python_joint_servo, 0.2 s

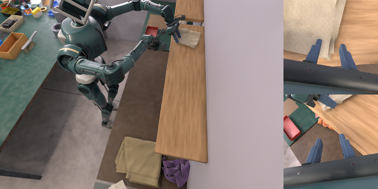R joints 107 22 -99 94 87 -39 25, 542 82 1202, 44 63 -64, 82 -57 0, 40. L joints 94 39 -80 81 74 -75 -152, 640 202 1180, 53 -9 -84, -25 -97 -5, 42. Torso joints 492. Base. Camera 548 -772 1929, -9 52 -85, 98 18 0
right.servo_j([1.862, 0.378, -1.722, 1.640, 1.511, -0.687, 0.435])
right.gripper.move(0.040)
left.servo_j([1.645, 0.674, -1.400, 1.422, 1.286, -1.316, -2.654])
left.gripper.move(0.042)
torso.move(0.492)
base.move(0.000, 0.000, 0.000)

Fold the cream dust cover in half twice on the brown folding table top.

right.servo_j([1.862, 0.378, -1.721, 1.639, 1.512, -0.687, 0.435])
left.servo_j([1.643, 0.674, -1.399, 1.421, 1.286, -1.316, -2.655])
